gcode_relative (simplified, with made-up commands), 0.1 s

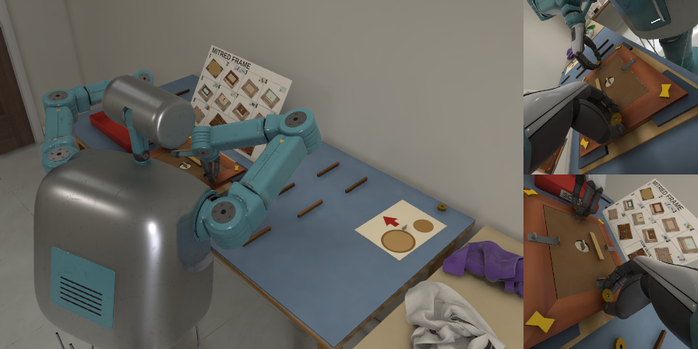R 469 13 49, 0 0 -100, 96 29 0, 21, tips 5 30 123, 24 65 125, 5 66 125. L 567 252 48, 0 1 -100, 24 97 1, 22, tips 19 -28 124, 25 -70 126, 6 -59 123. Base. Camera -614 -684 973, 73 35 -58, 44 -90 0

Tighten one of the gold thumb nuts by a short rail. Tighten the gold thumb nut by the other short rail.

T1 G91 G1 X-0.2 Y0.0 Z-0.8 A0.2 B0.1 C10.0 S26.2
T1 M100 (thumb) 4.6 3.8 1.0
T1 M100 (index) -0.8 -5.2 1.0
T1 M100 (middle) 0.9 -2.4 1.0
T2 G91 G1 X-0.8 Y0.6 Z-0.9 A-0.2 B0.0 C9.9 S26.4
T2 M100 (thumb) -2.4 -1.6 0.6
T2 M100 (index) 0.0 6.9 -0.2
T2 M100 (middle) 0.6 1.7 1.2
